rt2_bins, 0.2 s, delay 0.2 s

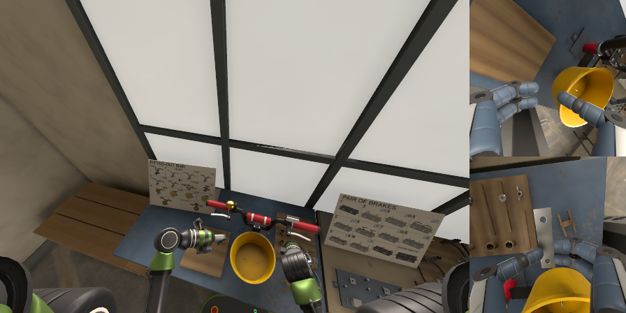R 285 -238 904, -4 -14 -99, -97 26 0, 12, tips 0 -15 129, 12 15 131, -12 15 130. L 334 86 959, 11 -35 -93, 23 -90 36, 26, tips 0 22 129, 12 -21 130, -12 -21 130. Base. Camera 111 0 1704, 72 1 -69, 1 -100 0

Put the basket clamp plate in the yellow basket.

0 136 160 130 130 127 141 255 128 128 128 128 128 128 128 128 128 128 128 128 128 128 128 202 128 128 128 128 128 128 128 128 128 128 128 128
